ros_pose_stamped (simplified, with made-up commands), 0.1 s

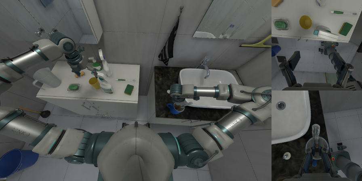R 292 -341 978, -11 -53 -84, -99 17 2, 9. L 417 309 1160, 0 0 -100, 0 -100 0, 96. Base. Camera 80 1 1624, 45 1 -89, 2 -100 0
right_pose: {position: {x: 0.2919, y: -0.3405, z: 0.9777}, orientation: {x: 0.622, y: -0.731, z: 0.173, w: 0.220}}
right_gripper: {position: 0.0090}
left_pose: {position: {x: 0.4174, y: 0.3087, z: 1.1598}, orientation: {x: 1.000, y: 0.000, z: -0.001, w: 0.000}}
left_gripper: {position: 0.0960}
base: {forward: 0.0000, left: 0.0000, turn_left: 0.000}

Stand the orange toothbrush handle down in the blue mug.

right_pose: {position: {x: 0.2913, y: -0.3404, z: 0.9734}, orientation: {x: 0.623, y: -0.731, z: 0.172, w: 0.219}}
right_gripper: {position: 0.0000}
left_pose: {position: {x: 0.4173, y: 0.3084, z: 1.1600}, orientation: {x: 1.000, y: 0.000, z: 0.000, w: 0.000}}
